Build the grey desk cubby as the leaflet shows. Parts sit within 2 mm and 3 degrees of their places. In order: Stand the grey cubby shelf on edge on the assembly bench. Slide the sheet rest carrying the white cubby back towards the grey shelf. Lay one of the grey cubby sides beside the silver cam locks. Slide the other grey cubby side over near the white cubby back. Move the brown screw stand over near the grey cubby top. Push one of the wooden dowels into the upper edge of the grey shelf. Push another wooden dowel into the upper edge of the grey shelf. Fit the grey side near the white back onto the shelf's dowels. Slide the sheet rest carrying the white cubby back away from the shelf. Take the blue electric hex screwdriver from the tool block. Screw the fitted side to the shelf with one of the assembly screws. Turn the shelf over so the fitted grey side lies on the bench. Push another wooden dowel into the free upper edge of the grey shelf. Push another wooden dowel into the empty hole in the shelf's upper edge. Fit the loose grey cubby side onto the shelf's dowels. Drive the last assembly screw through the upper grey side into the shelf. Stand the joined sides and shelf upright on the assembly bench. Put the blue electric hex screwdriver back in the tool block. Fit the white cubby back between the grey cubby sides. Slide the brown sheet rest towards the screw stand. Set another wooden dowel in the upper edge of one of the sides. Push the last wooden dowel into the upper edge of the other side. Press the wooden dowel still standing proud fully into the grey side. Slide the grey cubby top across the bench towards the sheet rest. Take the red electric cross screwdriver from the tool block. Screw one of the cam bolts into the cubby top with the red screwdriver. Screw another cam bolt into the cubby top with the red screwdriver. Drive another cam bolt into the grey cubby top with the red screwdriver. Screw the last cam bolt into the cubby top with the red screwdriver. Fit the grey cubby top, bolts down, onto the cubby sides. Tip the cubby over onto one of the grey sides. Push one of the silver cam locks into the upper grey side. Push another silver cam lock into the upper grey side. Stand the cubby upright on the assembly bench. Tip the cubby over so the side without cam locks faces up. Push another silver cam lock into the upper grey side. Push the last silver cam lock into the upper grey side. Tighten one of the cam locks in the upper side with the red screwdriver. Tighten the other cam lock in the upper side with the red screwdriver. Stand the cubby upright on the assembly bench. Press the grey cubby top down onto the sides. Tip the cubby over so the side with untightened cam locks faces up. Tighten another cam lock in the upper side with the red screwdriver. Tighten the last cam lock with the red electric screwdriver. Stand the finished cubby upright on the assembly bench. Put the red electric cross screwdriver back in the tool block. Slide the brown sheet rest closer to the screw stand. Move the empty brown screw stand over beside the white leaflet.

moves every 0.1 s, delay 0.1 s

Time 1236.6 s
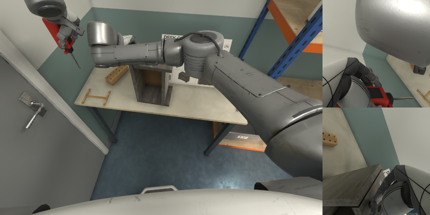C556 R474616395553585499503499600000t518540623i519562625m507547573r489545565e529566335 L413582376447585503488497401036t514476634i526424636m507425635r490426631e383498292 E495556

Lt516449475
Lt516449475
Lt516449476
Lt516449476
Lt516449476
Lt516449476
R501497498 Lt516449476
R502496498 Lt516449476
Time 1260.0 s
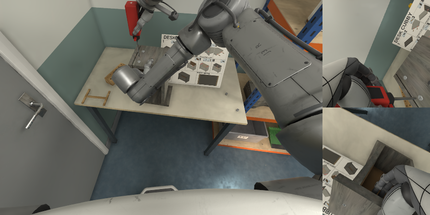C556 R489623391531500595500600500046t514520634i525582635m506582635r489583631e538544339 L476580395446584504488497401035t514476634i525424636m507424635r490425631e434502320 E495556

R504498509 L500498498t516449476
R502498504 Lt516449476
R501499500 Lt516449476
R500499499 Lt516449476
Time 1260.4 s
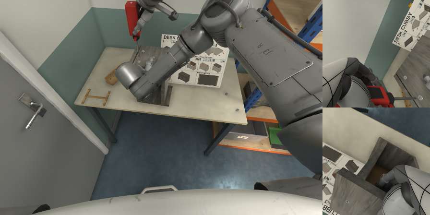C556 R491622394531500595500600500046t514520634i525582635m506582635r489583631e539544340 L476580395446584504488498401035t514476634i525424636m507424635r490425631e434502320 E495556

Lt516449476
Rt500502500i500498500m500498500r500498500 Lt516449476
Rt501504500i500495500m500495500r500495500 Lt516449476
Lt516449476
Rt501504500i500495500m500495500r500495500 Lt516449476
Rt501503500i500495500m500495500r500495500 Lt516449476
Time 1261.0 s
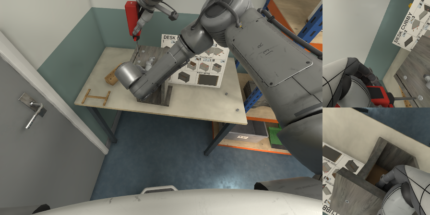C556 R491622395531500595500600500039t514523634i525578635m506578635r489578631e540544340 L476580395446584504488498401035t514476634i525424636m507424635r490425631e434502320 E495556

Rt500503500i500495500m500495500r500495500 Lt516449475
Rt500503500i500495500m500495500r500495500 Lt516449475m499515494
Rt501503500i500495500m500495500r500495500 Lt516449475
Rt501504500i500495500m500495500r500495500 Lt516449476
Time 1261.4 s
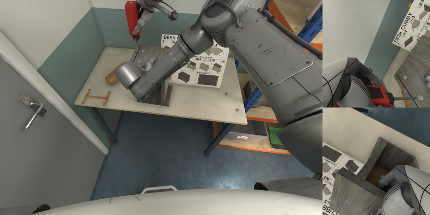C556 R491622394531500595500600500029t515527634i525572635m506572635r489573631e540544340 L476580395446584504488498401035t514476634i525424636m506424635r490425631e434502320 E495556

Ri500495500m500495500r500495500 Lt516449476
Rt501504500i500495500m500495500r500495500 Lt516449476
Rt501504500i500495500m500495500r500495500 Lt516449476
Ri500495500m500495500r500495500 Lt516449475
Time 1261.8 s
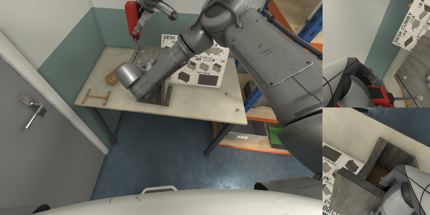C556 R491622394531500595500600500019t515531634i525566636m506566635r489566631e540544340 L476580395446584504488498401035t514476634i525424636m506424635r490425631e434502320 E495556

Rt500499500i500494500m500495500r500495500 Lt516449475
Rt501513496i499492497m500496498r500498499 Lt516449476
Rt504536485i497481491m500490495r500495498 Lt516449476
R501498499500500500500t508553468i495471483m499485491r500492497 Lt516449475
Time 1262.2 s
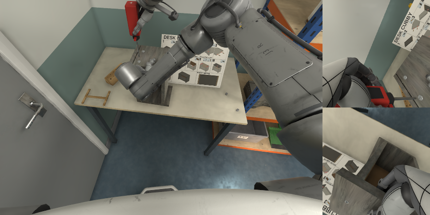C556 R491623394531500595500600500014t515531634i525562636m506562636r489562632e540544340 L476580395446584504488497401035t514476634i525424636m506424635r490425631e434502320 E495556

Rt509555465i495469482m499483490r500492497 Lt516449475
Rt509555464i494468481m499482490 Lt516449475
R500499498t509554464r500491496 Lt516449475
Rt509554464 Lt516449475
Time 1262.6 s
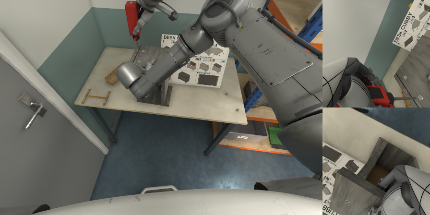C556 R491623395531500595501600500011t516534633i525562635m502562635r488562631e540544340 L476580395446584504488498401035t514476634i525424636m506424635r490425631e434502320 E495556

Rt509555464m505482490 Lt516449475
Rt508555464 Lt516449475
Rt508554464i494467481m502482490 Lt516449475
Rt508555464m495483491 Lt516449475
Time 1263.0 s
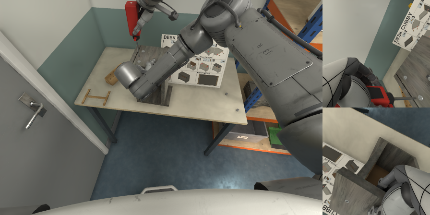C556 R491623394531500595501600500011t516534633i525561635m510561635r488562631e539544340 L476580395446584504488498401035t514476634i525424636m506424635r490425631e434502320 E495556

R501499498t508555464 Lt516449475
R500501498t508555464 Lt516449475
R500503498t508554465 Lt516449475
R499504498t508555465 Lt516449475
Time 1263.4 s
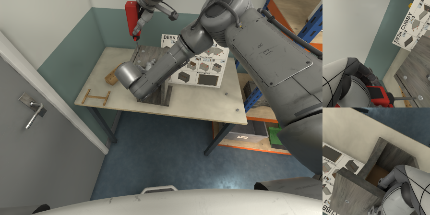C556 R491623395531500595501600500011t516534633i525561635m507562635r488562631e539544340 L476580395446584504488498401035t514476634i525424636m506424635r490425631e434502320 E495556

R499505499t508555464i495468482 Lt516449475
R498505499t508555464i495469482 Lt516449475
R497505499t509556464r501493497 Lt516449475
R496505499t509556464 Lt516449475
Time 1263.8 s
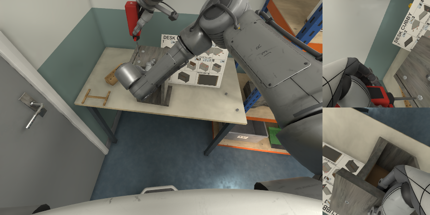C556 R490623395531499595501600501011t516533634i524560635m507560635r488561631e539545340 L476580395446584504488498401035t514476634i525424636m506424635r490425631e434503321 E495556

Rt509556464m499485492 Lt516449475
Rt509556464i495470483 Lt516449475
Rt509556464 Lt516449475
Rt509556464 Lt516449475
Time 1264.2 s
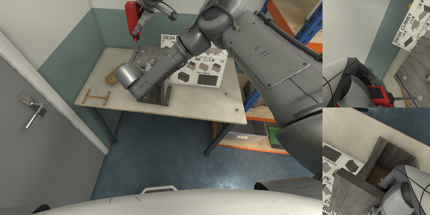C556 R490623396532499595501600501011t516533634i525560635m508560634r489560631e538545341 L476580396446584504488498401035t514476634i525424636m506424635r490425631e434503321 E495556

Rt509556464 Lt516449475
Rt509556464 Lt516449475
Rt509556464 Lt516449475m500515494
Rt509557464i495471483 Lt516449475
Rt509557464 Lt516449475
R498504499t509557464 Lt516449475
R500503498t509557464 Lt516449475
R501502498t509557464m497485492 Lt516449475r499508498
R501500498t509556464 Lt516449475
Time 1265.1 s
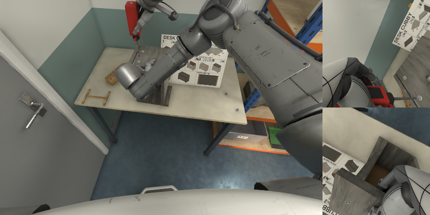C556 R490623395531499595500600501011t516533634i524560635m509560634r489560631e538545340 L476580395446584504488498401035t514476634i525424636m506424635r490425631e434503321 E495556

R501499498t509556464 Lt516449475
R501498498t509557463 Lt516449475
R501497498t509556463 Lt516449475
Rt509556463m498484491 Lt516449475
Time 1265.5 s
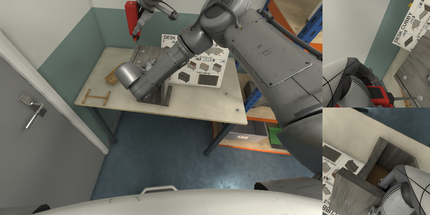C556 R491623395531500595501600500011t516533633i524561635m508561635r489561631e539544340 L476580395446584504488498401035t514476634i525424636m506424635r489425631e434502320 E495556

R501498498t509555464i495469482 Lt516449475
Rt509555464m497483491 Lt516449475
Rt509555466i495470484m496482491 Lt516449475
Rt503529489i497485494m498492497r500496499 Lt516449475
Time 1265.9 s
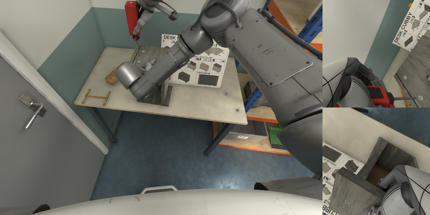C556 R491623394531500595501600500011t516534633i525561635m508561635r489561631e540544340 L476580395446584504488498401035t514476634i525424636m506424635r489425631e434502320 E495556

Rt500499500i499500500m501500500r500499500 Lt516449475
Ri500501500r500501500 Lt516449475
Rm501500499 Lt516449475
Rt500500499i500500499m500500499r500501499 Lt516449475
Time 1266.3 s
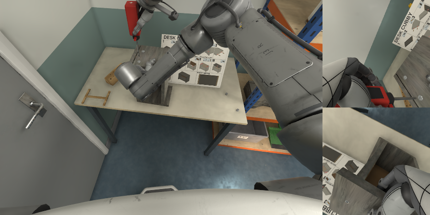C556 R491623394531500595501600500015t515531634i524563636m510563636r489563631e540544340 L476580395446584504488498401035t514476634i525424636m506424635r489425631e434502320 E495556

Rt500500499i500501499m500501499r500501499 Lt516449475
Rt499496499i500505499m500505499r500506500 Lt516449475
Rt499494501i500510500m500510500r500509500 Lt516449475
Rt499493501i500513500m498512500r500511501 Lt516449475
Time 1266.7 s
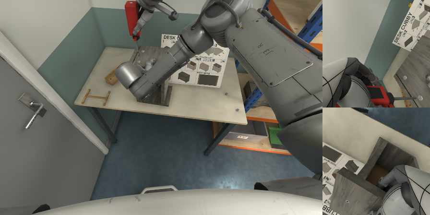C556 R491622394531500595500600500021t515529633i525566635m510567634r489567631e540544340 L476580395446584504488498401035t514476634i525424636m506424635r489425631e434502320 E495556

Rt499493501i500512501m499511501r500511500 Lt516449475
Rt499493500i500509500m498509500r500510500 Lt516449475
Rt499496500m498505500 Lt516449475
Ri500502500 Lt516449475
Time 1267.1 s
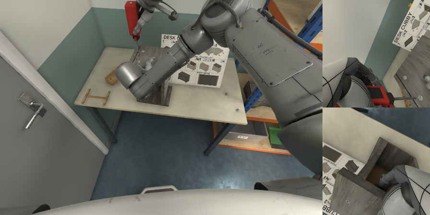C556 R491622394531500595500600500043t514521634i525580635m508580635r489580631e540544340 L476580395446584504488498401035t514476634i525424636m506424635r489425631e434502320 E495556

Lt516449475
Lt516449475
Lt516449475
Lt516449475
Lt516449475
Lt516449475
R498499490 Lt516449475
R493499476 Lt516449475
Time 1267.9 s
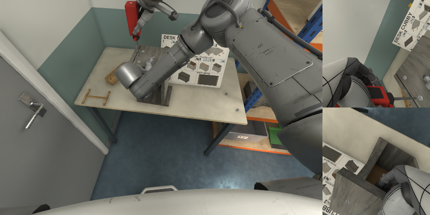C556 R491622394531500595500600500045t514520634i525581635m507581635r489582631e540544340 L476580395446584504488498401035t514476634i525424636m506424635r489425631e434502320 E495556

R488500463 Lt516449475
R485500458501500502500e485502497 Lt516449475
R485501467502500507500 Lt516449475
R487502482504499514500 Lt516449475
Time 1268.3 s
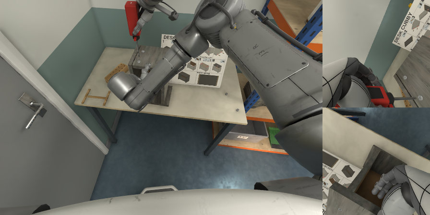C556 R486623380531500595498600500045t514520634i525581635m507581635r489582631e536544339 L476580395446584504488498401035t514476634i525424636m506424635r489425631e434502320 E495556

R490504496505499518500 Lt516449475
R491504501505499519500 Lt516449475
R491504501505499519500 Lt516449475
R490503500505498519500 Lt516449475
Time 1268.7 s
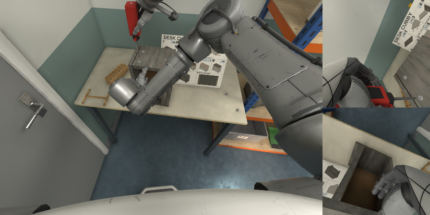C556 R481625378529502596474596506045t514520634i525581635m507581635r489582631e538548340 L476580395446584504488497401035t514476634i525424636m506424635r489425631e434502320 E495556

R490503500505498519500 Lt516449475
R490504500505498519500 Lt516449475
R491504501506498519500 Lt516449475
R491504501506498518500 Lt516449475
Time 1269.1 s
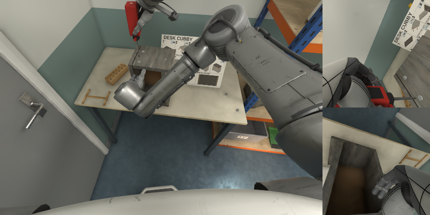C556 R476627379527503596448585512045t514520634i525581635m507581635r489582631e544554340 L476580395446584504488498401035t514476634i525424636m506424635r489425631e434502320 E495556

R491504501505498519500e510518499 Lt516449475
R490504501505498519500 Lt516449475
R490504500505498519500 L500498498500499500500t516449475
R490503500506498519500 Lt516449475
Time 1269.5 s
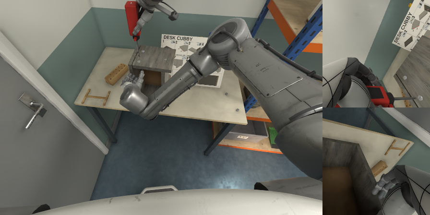C556 R472628379524503597427567516045t514520634i525581635m507581635r489582631e548562340 L476580395446584504488497401035t514476634i525424636m506424635r489425631e434502320 E495556

R490504500506498518500 L501498498500500500500t516449475
R490504501506498518500 Lt516449475
R490504501505498519500e503522494 Lt516449475
R490504500505498519500e501521494 Lt516449475
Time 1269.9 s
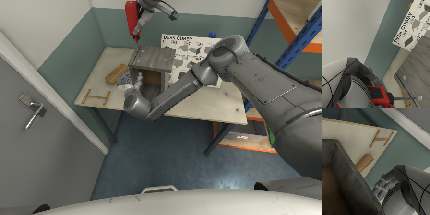C556 R467630380522502598412544519045t514520634i525581635m507581635r489582631e551572338 L476580395446584504489497401035t514476634i525424636m506424635r489425631e434502320 E495556

R490504500505498519500e500521493 Lt516449475
R490504500506498519500e499523492 Lt516449475
R491504503506498518500e497521492 Lt516449475
R491504507505498518500 Lt516449475
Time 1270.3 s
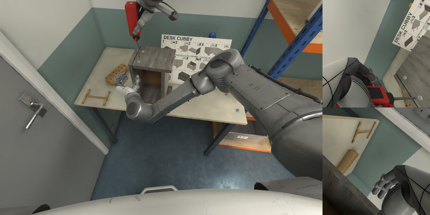C556 R463632381519501598403516519045t514520634i525581635m507581635r489582631e551581335 L476580395446584504489497401035t514476634i525424636m506424635r489425631e434502320 E495556

R496502518504499513500 Lt516449475
R503501530502499507500 Lt516449475
R506499535e500493503 Lt516449475
R507499531 Lt516449475
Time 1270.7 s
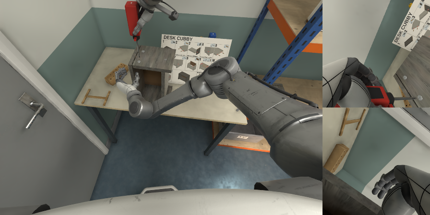C556 R462634390518500598402500518045t514520634i525581635m507582635r489582631e551586333 L476580395446584504489497401035t514476634i525424636m506424635r489425631e434502320 E495556

R505498523 Lt516449475
R504498516 Lt516449475
R502498509 Lt516449475
R501499503 L500498498t516449475
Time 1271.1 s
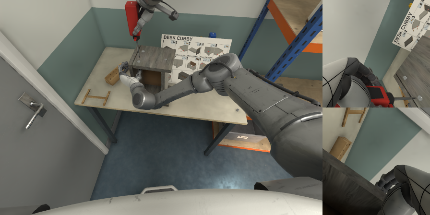C556 R464633400518500598402500518045t514520634i525581635m507582635r489582631e551583334 L476580395446584504489497401035t514476634i525424636m506424635r489425631e434502320 E495556

Lt516449475
Lt516449475
Lt516449475
Rt501504500i500496500m500497500r500497500 Lt516449475
Rt501505500i500495500m500496500r500495500 Lt516449475
Ri500495500m500496500 Lt516449475
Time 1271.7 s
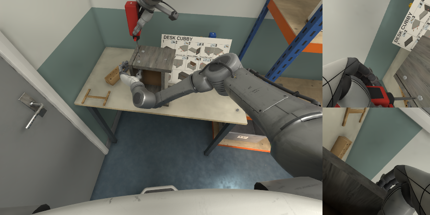C556 R464634400517500598402500517044t514521634i525581635m507581635r489582631e551583334 L476580395446584504489497401035t514476634i525424636m506424635r489425631e434502320 E495556

Rt501503500i500495500m500496500r500495500 Lt516449475
Rt500503500i500495500m500496500r500495500 Lt516449475
Ri500495500m500496500 Lt516449475
Rt500503500i500495500m500496500r500495500 Lt516449475
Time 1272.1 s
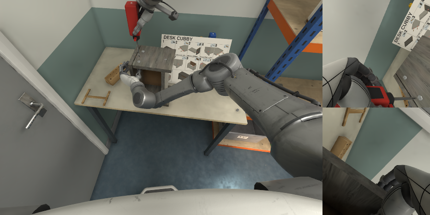C556 R464634400517500598402500517033t514526634i525574635m507576635r489575631e551583334 L476580395446584504489497401035t514476634i525424636m506424635r489425631e434502320 E495556

Rt500503500i500495500m500496500r500496500 Lt516449475
Rt500503500i500495500m500496500r500496500 Lt516449475
Rt501503500i500495500m500496500r500495500 Lt516449475
Rt501503500i500495500m500496500 Lt516449475
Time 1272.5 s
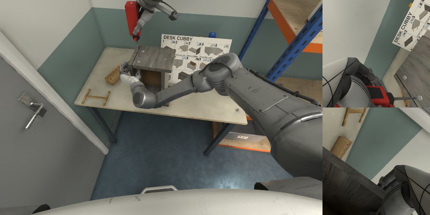C556 R464634400518500598402500518024t515529634i525568635m507571635r489570631e551583334 L476580395446584504489497401035t514476634i525424636m506424635r489425631e434502320 E495556

Rt501504500i500495500m500496500r500495500 Lt516449475
Rt500499500i500495500m500496500r499495500 Lt516449475
Ri500495500m500496500 Lt516449475
Ri500499500m500496500r500495500 Lt516449475
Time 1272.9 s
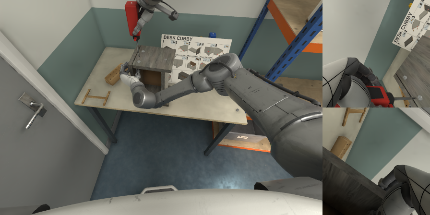C556 R464634400518500598402500518017t515530634i525562636m507566635r489564631e551583334 L476580395446584504489497401035t514476634i525424636m506424635r489425631e434502320 E495556

Rm500496500r500495500 Lt516449475
Rm500495500r500495500 Lt516449475
Rm500495500r500501500 Lt516449475
Rt500502500i500499500m499500500r500499499 Lt516449475
